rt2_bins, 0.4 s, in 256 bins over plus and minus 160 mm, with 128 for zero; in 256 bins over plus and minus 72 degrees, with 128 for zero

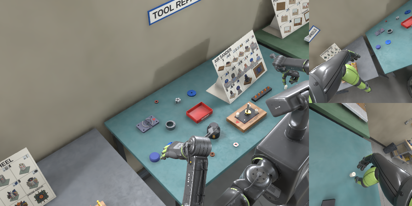R 347 -710 916, -1 0 -100, -48 -88 0, 27, tips 15 26 125, 24 67 125, 7 68 125, -10 41 66, -21 39 60. L 291 340 1249, 0 0 -100, -100 0 0, 96, tips 15 12 123, 21 -106 124, 4 -106 125, -13 -107 122, -28 -104 102. Base. Camera -218 854 2266, 55 -46 -69, -71 -70 -10

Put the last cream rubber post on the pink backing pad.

0 133 127 101 128 127 128 168 128 126 128 128 130 129 128 130 128 128 128 128 128 128 128 128 128 128 128 128 128 0 128 128 128 128 128 128 128 128 128 128 128 128 128 128 128 128 128 128
